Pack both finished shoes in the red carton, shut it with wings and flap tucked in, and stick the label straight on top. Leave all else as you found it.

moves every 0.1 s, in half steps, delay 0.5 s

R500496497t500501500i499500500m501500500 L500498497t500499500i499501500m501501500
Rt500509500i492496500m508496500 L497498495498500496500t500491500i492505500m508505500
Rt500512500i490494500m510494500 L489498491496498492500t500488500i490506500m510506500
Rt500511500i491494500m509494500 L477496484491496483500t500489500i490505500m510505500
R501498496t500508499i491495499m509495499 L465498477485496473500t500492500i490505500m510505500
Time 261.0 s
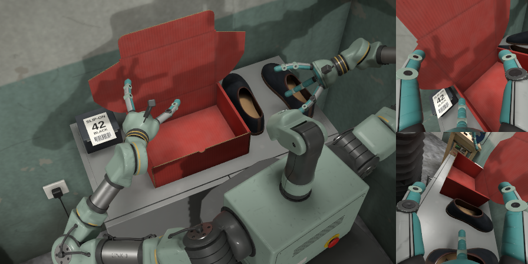C551 R564778511411537472469497595142t500418647i571541647m429541647e662725482 L461755479508527596599488495142t500582647i571459647m429459647e419784384

Rt500506500i491495500m509495500 L454496471480494464500t500494500i490505500m510505500
Rt500505500i491495500m509495500 L446496468478494457500t500495500i492505500m508505500
Rt500506500i490494500m510494500 L442496464476492453500t500495500i497502500m503502500
Rt500507500i490494500m510494500 L442496464474492452500t500495500
Rt500508500i490494500m510494500 L440496463474492452500i490506500m510506500
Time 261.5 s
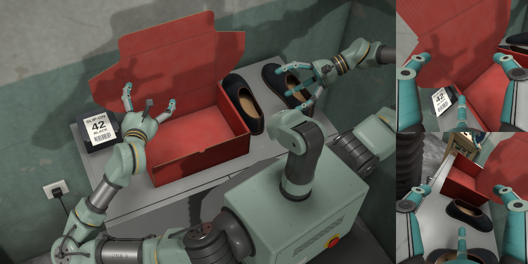C551 R564777511411537472469497595122t500431647i560534647m440534647e662725482 L459755478508529595598483497122t500569647i560465647m440465647e419783382

Rt500508500i490494500m510494500 L442496464474492452500t500500499i499501500m501501500
Rt500508500i490494500m510494500 L442496464474492452500t500497500i496503500m504503500
Rt500508500i490494500m510494500 L443498465476492453500t500498500i504498500m496498500e496492479
Rt500508500i489494500m511494500 L449498470478494460500
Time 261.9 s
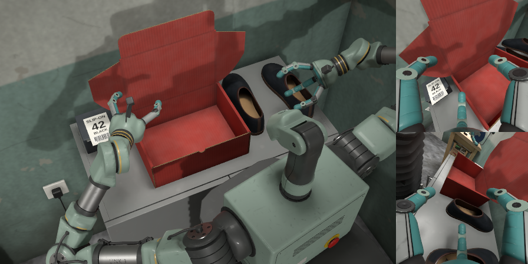C551 R564778511411537472469497595099t500439647i548528647m452528647e662725482 L451755474513538592592462503105t500562647i552470647m448470647e417781376

Rt500511500i489494500m511494500 L462498477484496469500
Rt500512500i490494500m510494500 L475498483490498480500
Rt500512500i495497500m505497500
Rt500512500i496498500m504498500
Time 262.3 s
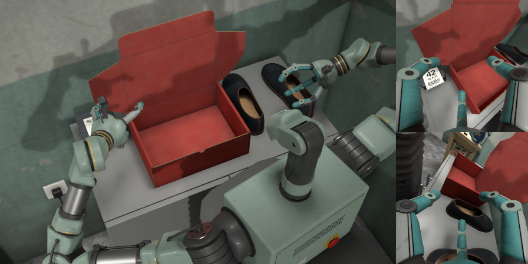C551 R564778511411537472469497595071t500450647i535520647m465520647e662725482 L441755468521547586577438515096t500558647i548473647m452473647e416779371

Rt500506499i498499499m502499499
Rt500506498i489494496m511494496
Rt500504500i499499500m501499500
Rt500506499i494496498m506496498
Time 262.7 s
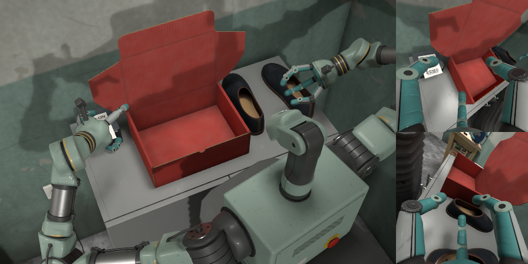C551 R564778511411537472469497595047t500462647i524514647m476514647e662725482 L437755465526549583568430521100t500558647i550471647m450471647e415778369

Rt500513496i487492493m513492493
Rt500501500i501501500m499501500 L500496497
R501494496t500497502i508505503m492505503
L501496496
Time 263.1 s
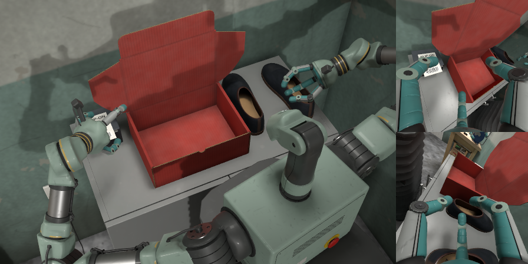C551 R564778511411537472469497595031t500472646i518511645m482511645e662725482 L436756465526549583567429521100t500558647i550471647m450471647e415778369

L501496496
R501496496
hold
hold
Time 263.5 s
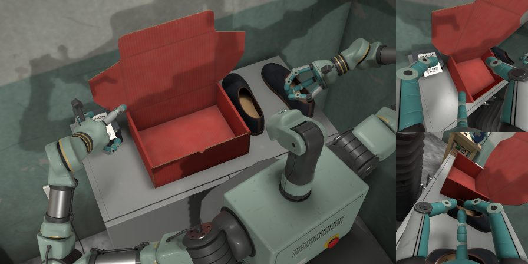C551 R564778511411537472469497595018t500479644i513507643m487507643e662725482 L436755465526549583567429521100t500558647i550471647m450471647e415778369

B499501499
B493508492
B484519480
L499496489500500500500 B474531468
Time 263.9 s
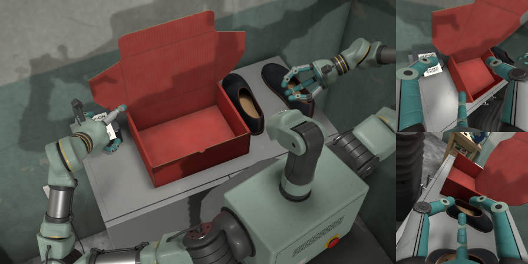C551 R564777510411537472469497595034t500475647i522513646m478513646e662724482 L436755465526550583567429521100t500558647i550471647m450471647e415778369

B467540460
B464544457
B466542458
B471535464
B480524475
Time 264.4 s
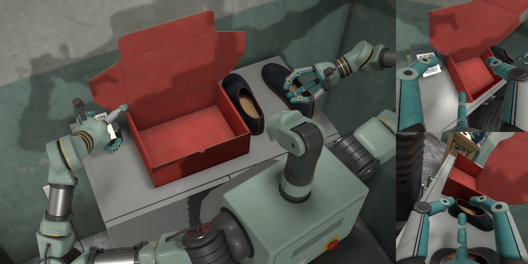C551 R568778505410537475473498596034t500475647i522513646m478513646e664724467 L438755464529550581568429519100t500558647i550471647m450471647e412778367

B490511488
hold
hold
hold
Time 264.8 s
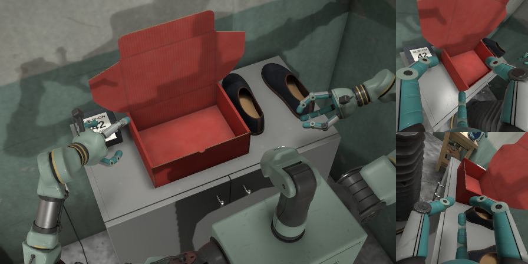C551 R574776478408537487484496599034t500475647i522513646m478513646e666724433 L440755453539549578570429510100t500558647i550471647m450471647e404778363

hold
L497496490
hold
hold
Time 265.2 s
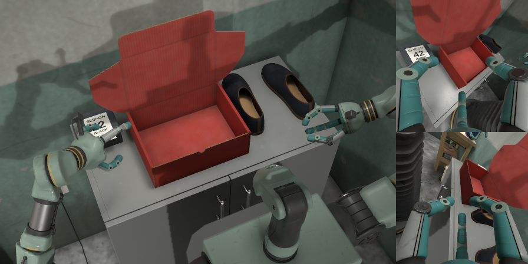C551 R575777473408537490488497599034t500475647i522513646m478513646e666725427 L441755453541550576570429508100t500558647i550471647m450471647e402778363

hold
hold
hold
hold
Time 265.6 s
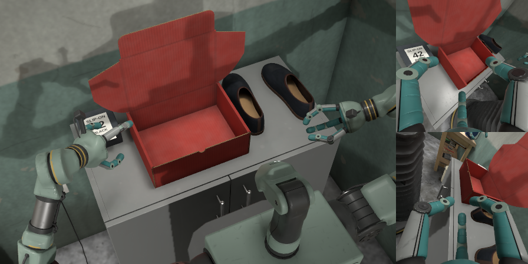C551 R575777473408537490488497599034t500475647i522513646m478513646e666724427 L441755452541550576570429508100t500558647i550471647m450471647e402778363

hold
R499498502502502501500
R497496508503504502500
R493496515505508504500
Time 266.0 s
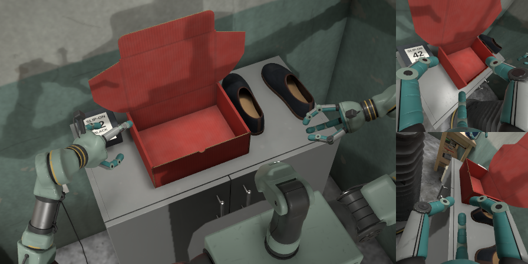C551 R575777473408537490488497599034t500475647i522513646m478513646e666724427 L441755452541550576570429508100t500558647i550471647m450471647e402778363

R491494524508512506500
R487492533511516509500
R487490543513520510500
R484488553513526513500
R485486562514530514500
R483484570516536515500
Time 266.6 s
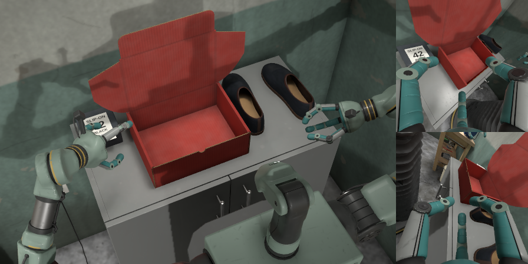C551 R575777475407536492490496599034t500475647i522513646m478513646e666726427 L441755452541550576570429508100t500558647i550471647m450471647e402778363

R485482577515540517500
R486482583513542516500
R489482585510546516500
R491482589509548515500
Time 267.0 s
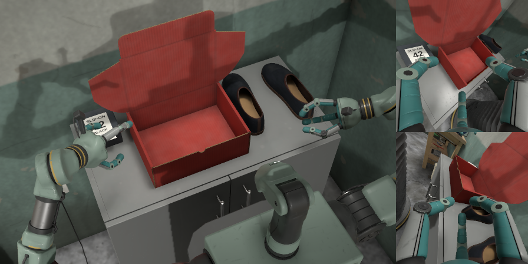C551 R572776482405531505501489599034t500475647i522513646m478513646e667731427 L441755452541550576570429508100t500558647i550471647m450471647e402778363

R495486590506550515500
R497488592503552515500
R499494588499552514500
R498500583494552511500
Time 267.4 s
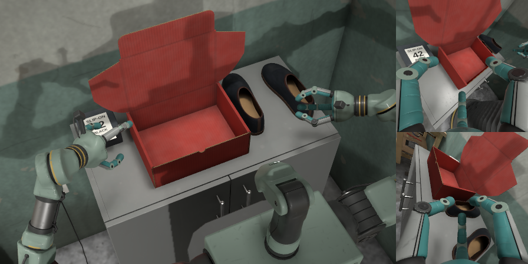C551 R570773495406522526522483596034t500475647i522513646m478513646e668739428 L441755452541550576570429508100t500558647i550471647m450471647e402778363

R498506577490550510500
R494512569485546506500
R489518560482544504500e460574545
R483524550478540498500e456570547
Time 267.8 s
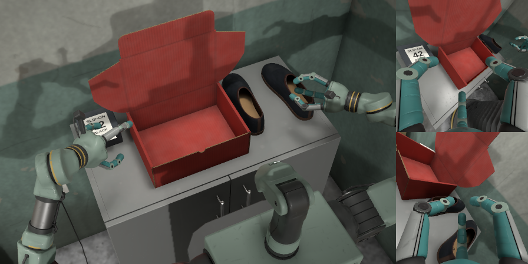C551 R569771510414513550548483586034t500475647i522513647m478513647e667751431 L441755452541550576570429508100t500558647i550471647m450471647e402778363

R476530540477536494500e448570550
R472532529476530491500e445562551
R465532518476526489500e441556553
R463530509476522486500e438550553
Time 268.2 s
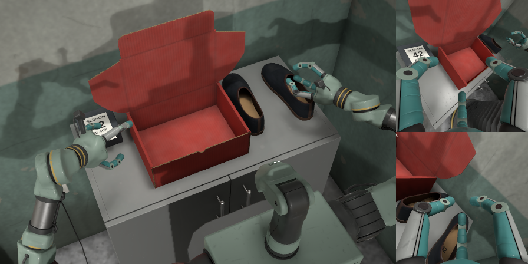C551 R569772523429513570569490572034t500475647i522513646m478513647e663761437 L441755452541550576570429508100t500558647i550471647m450471647e402778363

R457528499475518483500e435542553
R456524491475512480500e434536552
R454520484477508477500e432530551
R455514483480504477500e433524549
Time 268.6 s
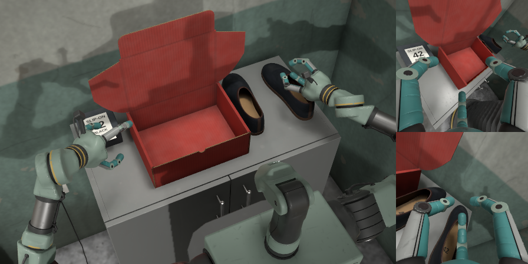C551 R566777530444523579581496559034t500475647i522513646m478513647e655771444 L441755452541550576570429509100t500558647i550471647m450471647e402778363

R456510478483502476500e433520546
R457506477486500476500e434514545
R461502475489498476500e438510540
R466498476490496477500e443506537
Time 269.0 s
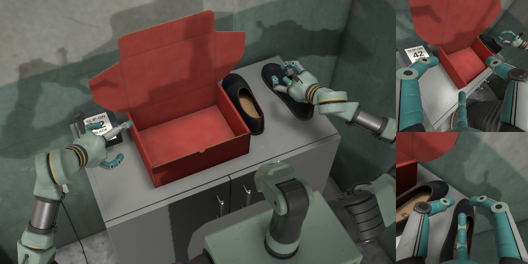C551 R560783531454538580586496551034t500475647i522513646m478513647e646777452 L441755452541550576570429509100t500558647i550471647m450471647e402778363

R470496476492494478500e447504532
R473494479493494479500e452502528
R476492481495494483500e459502523
R481492485497496485500e464500520
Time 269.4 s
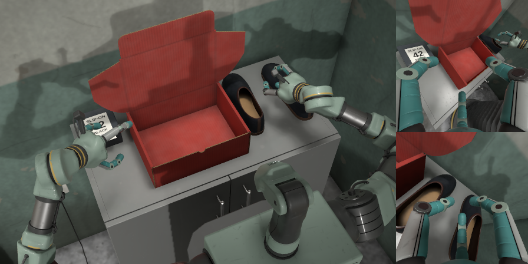C551 R553785528460551576585490551034t500475647i522513646m478513647e636779458 L441755452541550576570429508100t500558647i550471647m450471647e402778363

R486492486499496489500e470502515
R490492490
R495494493499498494500
R498496496
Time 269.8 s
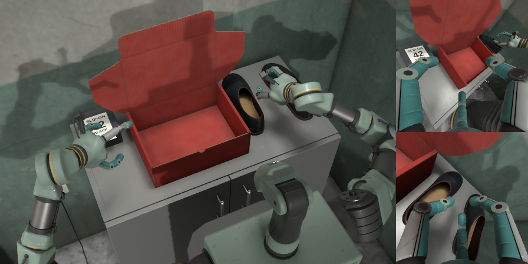C551 R548785524465559573582482554034t500475647i522513647m478513647e629780462 L441755452541550576570429508100t500558647i550471647m450471647e402778363

hold
R501498498500500500500
hold
hold
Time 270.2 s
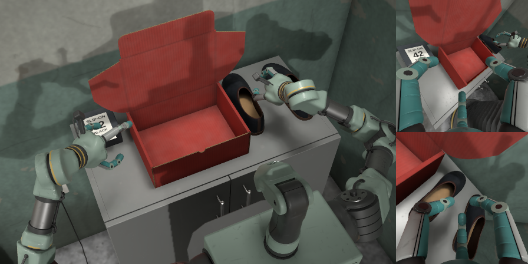C551 R546785523467561572580478556034t500475647i522513646m478513647e626780464 L441755452541550576570429508100t500558647i550471647m450471647e402778363

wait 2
R499504502497504500500
R496514505493508502500
R492534514485516506500
R488550521478522508500
R486566527476528511500
R486574530476530514500
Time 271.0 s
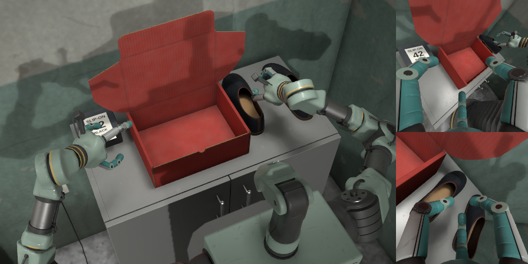C551 R546785523467562571580478556034t500475647i522513647m478513647e626780464 L441755452541550576570429508100t500558647i550471647m450471647e402778363

R488576529479528517500
R490572525485524516500
R492562519490518513500
R496552515495512509500t500504500i497498500m503498500
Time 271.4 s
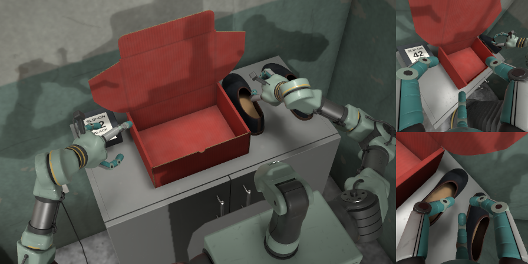C551 R545790525471566569585484551034t500475647i522513647m478513647e621782466 L441755452541550576570429508100t500558647i550471647m450471647e402778363

R497538510t500511500i490494500m510494500
R498526506t500506498i492495497m508495497
Rt500502500i498499500m502499500
Rt500501499i498499499m502499499
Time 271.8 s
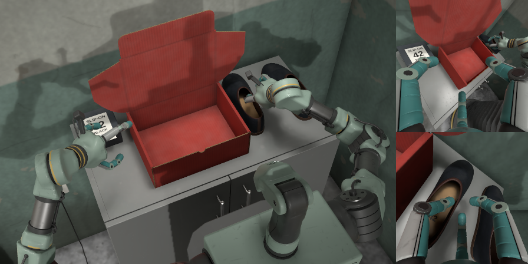C551 R543802530475572565592496539034t500475647i522513647m478513647e616788465 L441755452541550576570429508100t500558647i550471647m450471647e402778363

Rt500511496i488493494m512493494
R501498498t500502501i499499501m501499501
Rt500502500i497498499m503498499
Rt500509495i489493493m511492493
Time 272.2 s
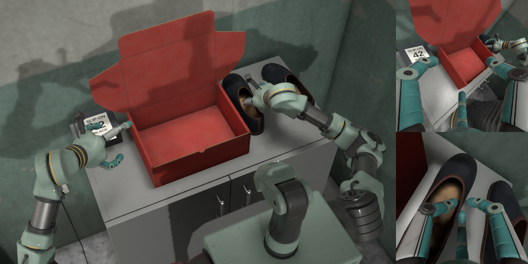C551 R542808531476572565593500536017t500483646i514508645m486508645e615791464 L441755452541550576570429508100t500558647i550471647m450471647e402778363

Rt500518488i478487482m522486482
Rt500519488i479487483m522486482
Rt500520488i479486484m521486483
R502492494502500501500
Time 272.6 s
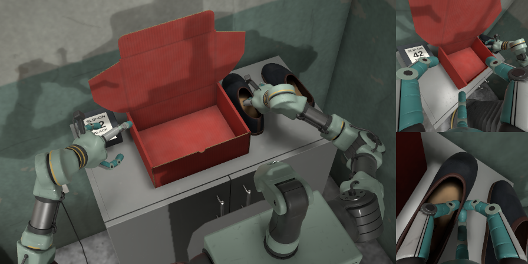C551 R542809532476572565593499535010t500486646i510506644m489507645e616791464 L441755452541550576570429508100t500558647i550471647m450471647e402778363

R503486490503500502500
R508476481508500503500i480486483m521486483
R514466473511498506500
R525456456513496506500
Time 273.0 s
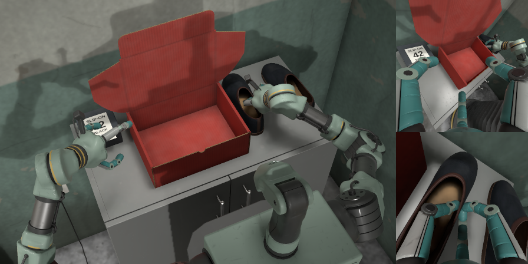C551 R542809532476572565594499535002t500488644i505505642m494505642e615791464 L441755452541550576570429508100t500558647i550471647m450471647e402778363

R536450442516492505500e551510471
R551444423517488501500e567504464
R561444410517482498500
R567440408515476497500
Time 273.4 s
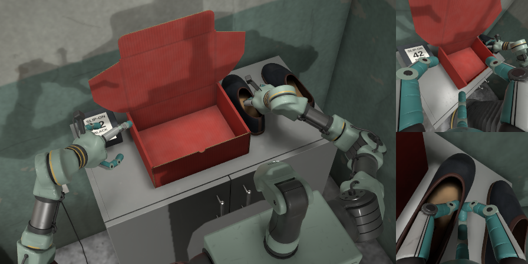C551 R543807530475570567593500536002t500488644i505504642m495505642e617791463 L441755452541550576570429508100t500558647i550471647m450471647e402778363

R566438410512470497500
R557432425510464497500
R545426439507460501500
R531420458505454504500
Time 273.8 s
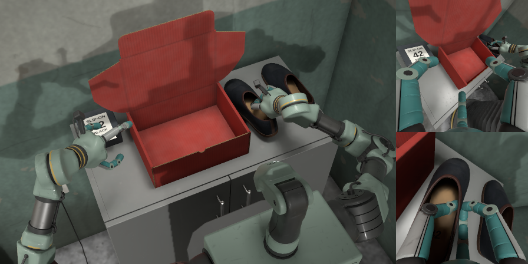C551 R549799520470564571591497540002t500488644i506503643m496506642e627791458 L441755452541550576570429508100t500558647i550471647m450471647e402778363

R517418472503452505500
R499422482501450506500
R481428485501448506500
R457442484498448506500
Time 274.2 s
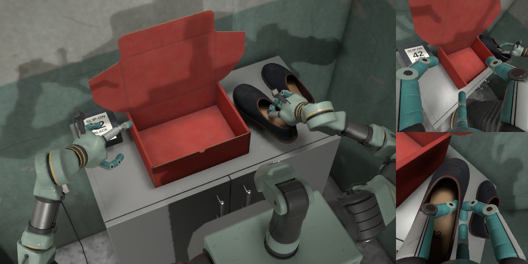C551 R558790508459560569583493555002t500488644i506503643m496506642e644782451 L441755452541550576570429508100t500558647i550471647m450471647e402778363

R438454482498448506500
R422464482496448505500
R412470482496448505500
R408472481495448503500
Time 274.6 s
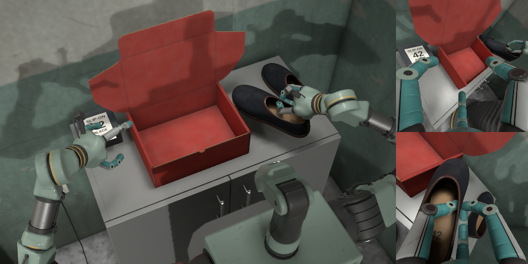C551 R558779504442559556566494575002t500488644i506503643m496506642e653771447 L441755452541550576570429508100t500558647i550471647m450471647e402778363

R404474480493448502500
R398476478490450500500e389508573
R392480476487452497500
R381484470482454494500
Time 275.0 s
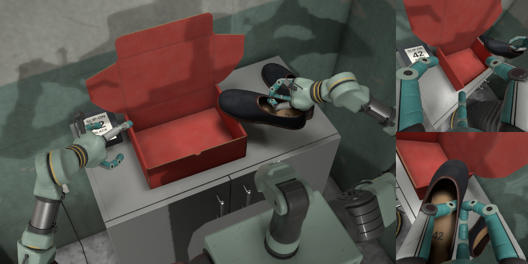C551 R548773501428559537544497590002t500488645i507503643m497506642e646772453 L441755453541550576570429509100t500558647i550471647m450471647e402778363

R375486468480456490500
R369488466477458487500
R372488465477460487500e347464555
R387490469479466488500e361470541
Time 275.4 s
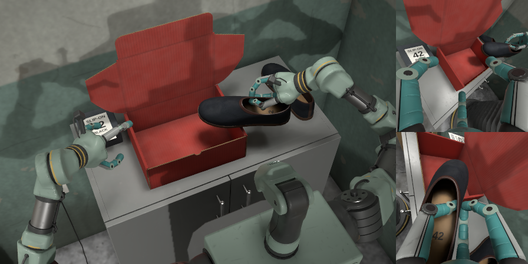C551 R532770498421560514518501598002t500488645i507503643m497506642e631773464 L441755452541550576570429509100t500558647i550471647m450471647e402778363

R407492473483472489500
R436494480488482493500
R460494486491488495500
hold
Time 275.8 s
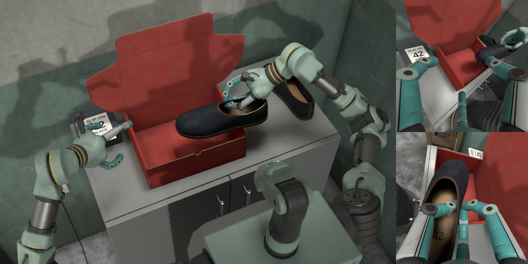C551 R512769492425565488495512599002t500488645i507503643m497506642e610769474 L441755452541550576570429509100t500558647i550471647m450471647e402778363

hold
hold
hold
hold
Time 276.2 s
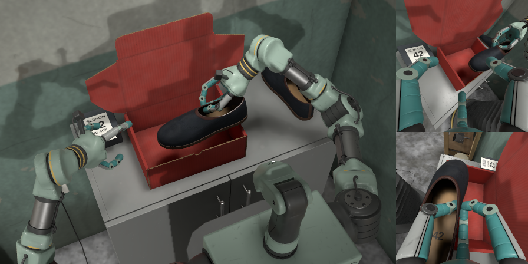C551 R500769489431567474484521597002t500488645i507503643m497506642e595765477 L440755452541550576570429508100t500558647i550471647m450471647e402778363

hold
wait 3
R496500499500502497500
R486508499502502494500
R470524499503504490500
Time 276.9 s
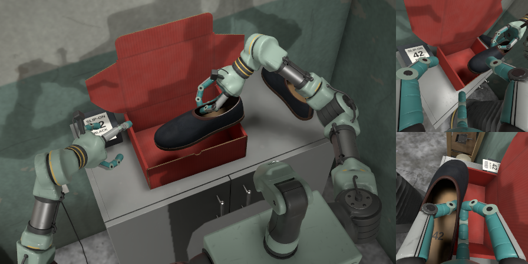C551 R499769488431567472483522596002t500488645i507503643m497506642e594765478 L441755452541550576570429508100t500558647i550471647m450471647e402778362

R460542499506504487500
R463566499506504489500
R474584497503504492500
R487600497
R497606498501502498500e495576481
R503602500
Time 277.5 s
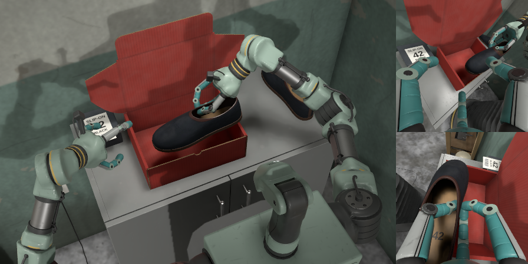C551 R495772489434571475485521597002t500488645i507503643m497506642e590764478 L441755452541550576570429508100t500558647i550471647m450471647e402778363

R506592499
R507574501
R510560500
R512548501
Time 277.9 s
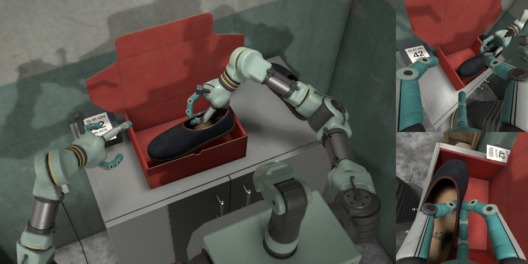C551 R492789489437574477488520597002t500488645i507503643m497506642e588772476 L441755452541550576570429508100t500558647i550471647m450471647e402778363

R512544501
R510538500
R507534501t500516491i483491487m514489488
R506524499t500506497i494497496m505496496
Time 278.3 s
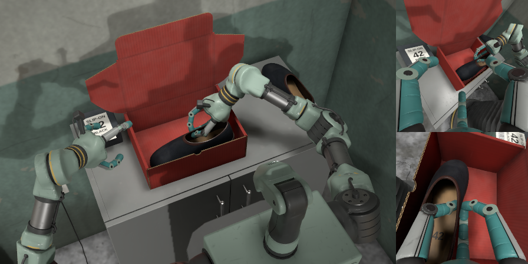C551 R492800489437574477488519597002t500488645i507503643m497506642e589781473 L440755452541550576570429508100t500558647i550471647m450471647e402778363

Rt500499500i500501500m499500500
Rt500498500i501501500m498501500
Rt500497500i502501500m497501500
Rt500496500i503502500m496501500
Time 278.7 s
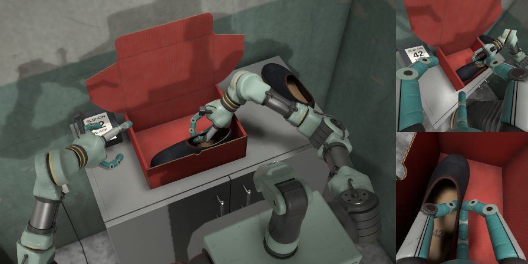C551 R493807489436574477488519597002t500488645i507503643m497506642e590786472 L441755452541550576570429508100t500558647i550471647m450471647e402778363

R503498500t500492501i507505502m488503503
Ri508506503m485504504
Rt500496501i507505502m484504504
Rt500497501i507504502m484503503
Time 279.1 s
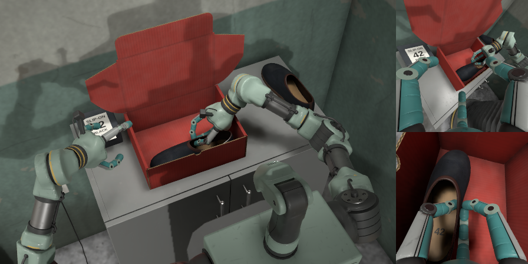C551 R494809489436574477488519597008t500484645i509504643m495508642e591786471 L441755452541550576570429508100t500558647i550471647m450471647e402778363

R504490498m487502502
R508480499
R514462501t500499500
R522442505500502500500i501501500m499499500
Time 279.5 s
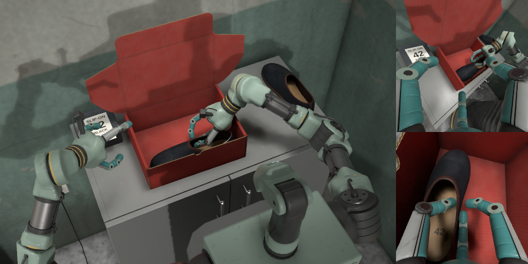C551 R494809489436574477488519597026t500478646i517510645m482512646e590786471 L440755452541550576570429508100t500558647i550471647m450471647e402778363

R533418506500506500500m502498500e522458515
R548400507500510500500m504498500
R565392511503518502500m507498499
R585396518506524505500
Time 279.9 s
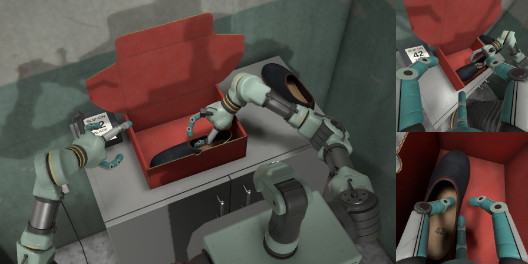C551 R494807490436574477488519597039t500476647i521512647m470515648e591785472 L440755452541550576570429508100t500558647i550471647m450471647e402778363

R605410529511532509500m505499499
R619428540514536511500e614480478
R631446550517540514500
R638460558522540515500
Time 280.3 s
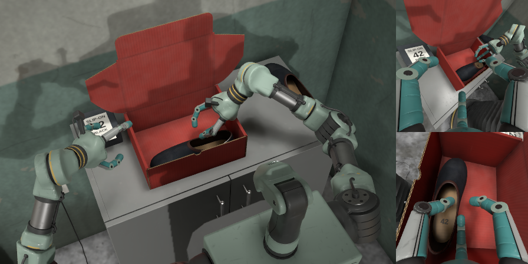C551 R500794491435574481492519598037t500475647i522513647m474513647e597778474 L441755452541550576570429508100t500558647i550471647m450471647e402778363

R638468560523542516500
R635476561522544515500
R625484558519546512500e597506441
R612492555514548508500
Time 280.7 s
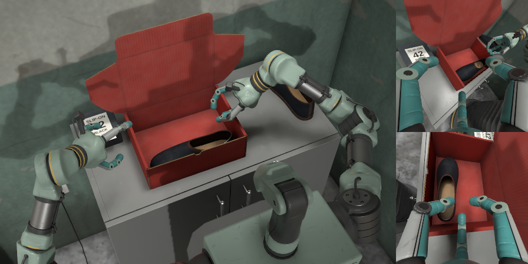C551 R517782497430571498509512599034t500475647i522513647m478513647e614773472 L441755452541550576570429508100t500558647i550471647m450471647e402778362

R597502551511550506500
R587508548506552502500
R580514547504554501500
R575516547502556501500
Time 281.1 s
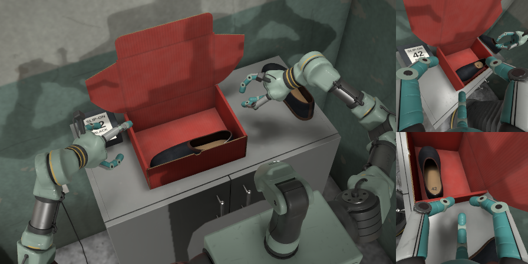C551 R537777508427564522531503595034t500475647i522513647m478513647e633773463 L441755452541550576570429508100t500558647i550471647m450471647e402778362

R574518545500556500500
R574518545500556500500
R574518545500556500500
R571516543500554500500
